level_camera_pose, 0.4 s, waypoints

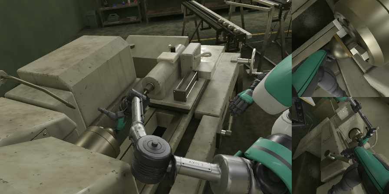R 392 761 888, -51 85 -12, -61 -45 -65, 96, tips 15 -12 123, 21 106 124, 5 110 125, -13 105 122, -28 104 103. L -276 587 722, -92 17 34, -11 -98 18, 96, tips 3 15 120, 27 -115 120, 4 -114 124, -13 -114 120, -31 -107 101. Camera 778, -8 55 83, 99 14 0
R598690472449585488439455435096t500500500i500500500m500500500r500500500l500500500 L431647431408517534489402518096t500500500i500500500m500500500r500500500l500500500

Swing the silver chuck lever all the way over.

R600695476450586488439455435096i500499500m499494501r501498501 L430647429408517534489403519096t500499501i486504501m500501500l500500499
